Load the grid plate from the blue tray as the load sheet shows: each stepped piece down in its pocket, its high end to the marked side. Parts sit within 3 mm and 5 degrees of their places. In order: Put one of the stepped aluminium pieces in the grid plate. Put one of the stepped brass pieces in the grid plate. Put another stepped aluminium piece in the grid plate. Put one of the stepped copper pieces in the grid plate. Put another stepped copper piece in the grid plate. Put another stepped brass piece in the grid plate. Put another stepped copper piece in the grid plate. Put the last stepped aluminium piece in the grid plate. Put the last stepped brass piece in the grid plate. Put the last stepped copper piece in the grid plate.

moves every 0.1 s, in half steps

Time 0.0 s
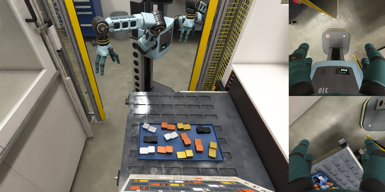C545 R449628447500600500558500582112t519434631i519566631m481566631r481434631e516584482 L575630535500600500442500418112t519566631i519434631m481434631r481566631e622611585

R499498503 L499500503
B497497500
B491488500
B482476500
B474464500
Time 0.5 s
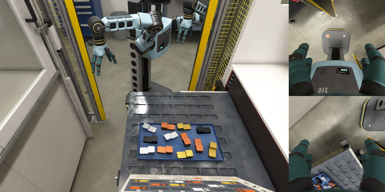C545 R443627445499600500558500582112t519434631i519566631m481566631r481434631e510584480 L568631533499600500442500418112t519566631i519434631m481434631r481566631e616611583

B467456500
B464452500
B464452500
B466456499
B471462499
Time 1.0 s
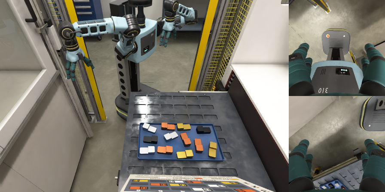C545 R412628435500600500558500581112t519434631i519566631m481566631r481434631e482584471 L538631523500600500442500418112t519566631i519434631m481434631r481566631e588611574

B479472500
B488483500
hold
hold
hold
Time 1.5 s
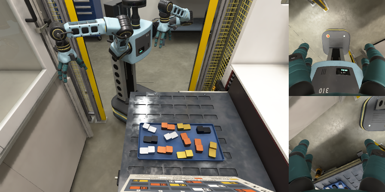C545 R406627433500600500558500581112t519434631i519566631m481566631r481434631e473584468 L532631521500600500442500418112t519566631i519434631m481434631r481566631e578611571

hold
hold
hold
hold
hold
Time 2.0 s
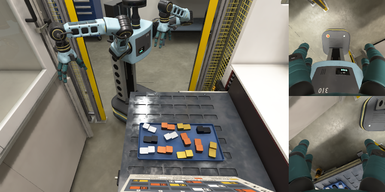C545 R406628433500600500558500581112t519434631i519566631m481566631r481434631e472584468 L532631521500600500442500418112t519566631i519434631m481434631r481566631e578611570

L499500503
hold
hold
R499500503e501494497 Le503496501
Re502488496 Le504494499
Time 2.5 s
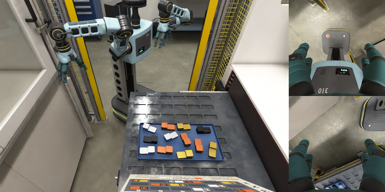C545 R406628433500600500558500581112t519434631i519566631m481566631r481434631e472584468 L532631521500600500442500418112t519566631i519434631m481434631r481566631e578611570

hold
Re504484495 Le506490501
Re504482495 Le507490503
Re506476494 L499500503e508486502
Re506474494 Le508486502
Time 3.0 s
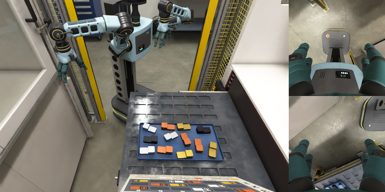C545 R406628433500600500558500582112t519434631i519566631m481566631r481434631e473580467 L532631521500600500442500419112t519566631i519434631m481434631r481566631e579609571

Re506472494 Le508484502
R499500503e506470494 Le508484502
Re504468492 Le508482502
Re506466491 Le509480503
Re505464489 Le509478503
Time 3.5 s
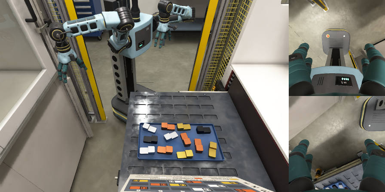C545 R406628433500600500558500582112t519434631i519566631m481566631r481434631e474574466 L532631521500600500442500418112t519566631i519434631m481434631r481566631e581605571

Re503462491 Le509476503
Re503460491 Le509476503
Re502458489 L499500503e509476503
Re502456489 Le509474503
Re501456487 Le509474503
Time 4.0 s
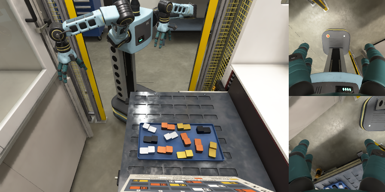C545 R406628433500600500558500581112t519434631i519566631m481566631r481434631e475566464 L532631521500600500442500418112t519566631i519434631m481434631r481566631e583600572

Re499454488 Le509472503
Re498454487 Le508472504
Re497454488 Le508472504
Re496456486 Le507472503
Re496456486 Le507472503
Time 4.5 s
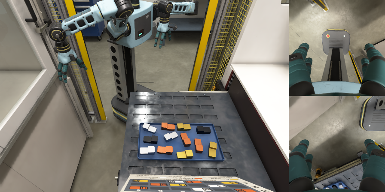C545 R406628433500600500558500582112t519434631i519566631m481566631r481434631e474556462 L532631521500600500442500418112t519566631i519434631m481434631r481566631e585594572

Re493454486 Le507472503
Re493454486 Le505472504
Re490454485 Le505472504
Re490454485 Le505470504
Re487454484 Le504470502
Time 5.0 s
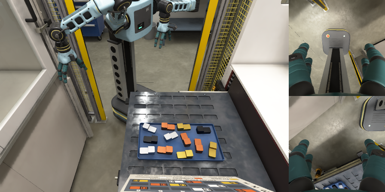C545 R406628433500600500558500582112t519434631i519566631m481566631r481434631e472547459 L532631521500600500442500418112t519566631i519434631m481434631r481566631e586589573

Re487454484 Le502468503
Re487456484 Le502470503
Re484456484 Le502470503
Re484456484 Le502470503
Re482456483 Le501470502
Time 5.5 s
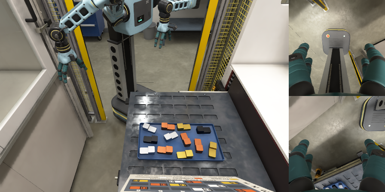C545 R406628433500600500558500582112t519434631i519566631m481566631r481434631e469538456 L532631521500600500442500418112t519566631i519434631m481434631r481566631e586582574

Re482458483 Le499468503
Re480458484 Le499468503
Re480460484 Le499470503
Re480462484 Le499470503
Re480462484 Le498470501
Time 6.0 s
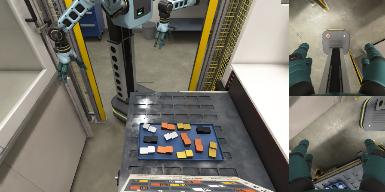C545 R406628433500600500558500581112t519434631i519566631m481566631r481434631e465529452 L532631521500600500442500418112t519566631i519434631m481434631r481566631e586576574

Re477464484 L499498503e498470501
Re477464484 Le498470501
R499496503e476464485 Le497470502
Re476466485 Le496472501
Re478470488 Le496474501
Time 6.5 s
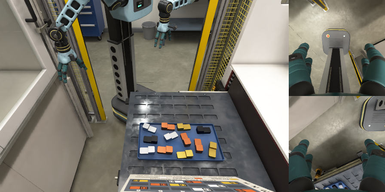C545 R406628433500600501558500581112t519434631i519566631m481566631r481434631e460522449 L532631521500600501442500418112t519566631i519434631m481434631r481566631e586570574

Re481476489 Le497478499
Re484480491 Le497480499
Re486482493 L499496503e497482499
Re487484492 Le497484499
hold
